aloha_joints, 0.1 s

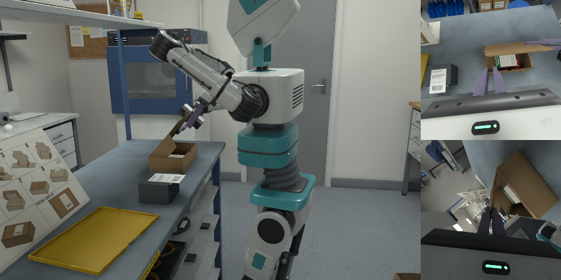R joints 59 51 -67 87 143 -57 53, 502 -79 1024, 2 96 -28, -72 -18 -67, 8. L joints 127 14 -96 132 91 -89 131, 356 53 1094, 56 10 -82, 25 -97 5, 14. Torso joints 395. Base. Camera -331 1261 1400, 43 -86 -26, -90 -44 -3
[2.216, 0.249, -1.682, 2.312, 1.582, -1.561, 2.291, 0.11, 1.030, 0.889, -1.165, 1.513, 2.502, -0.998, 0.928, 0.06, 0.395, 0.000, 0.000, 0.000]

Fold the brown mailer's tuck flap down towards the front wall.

[2.235, 0.222, -1.555, 2.220, 1.715, -1.568, 2.237, 0.11, 1.021, 0.886, -1.164, 1.508, 2.507, -0.995, 0.923, 0.00, 0.395, 0.000, 0.000, 0.000]
